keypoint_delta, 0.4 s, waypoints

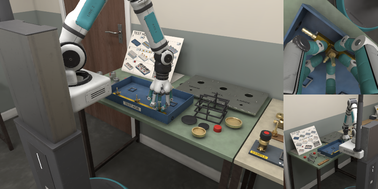R 73 581 955, -7 99 -9, -56 4 83, 31, tips 0 -23 146, 23 -7 145, 14 19 146, -14 19 146, -23 -7 146. Base. Camera 632, -1 47 88, 100 3 0

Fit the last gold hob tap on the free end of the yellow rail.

R500499499503500497498500505t500500500i505498503m500500500r500500500l500500500 B500500500
